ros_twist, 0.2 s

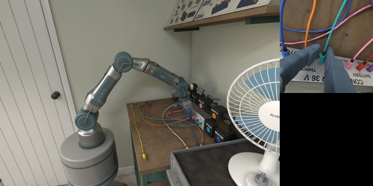R 691 12 33, 28 13 -95, -3 99 12, 16. Base. Camera 268 -860 568, 11 93 -35, 99 -14 -7

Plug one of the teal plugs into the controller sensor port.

twist: {linear: {x: -0.004, y: 0.000, z: -0.001}, angular: {x: 0.00, y: 0.00, z: 0.00}}
gripper: {position: 0.000}
cmd_vel: {linear: {x: 0.000, y: 0.000}, angular: {z: 0.00}}
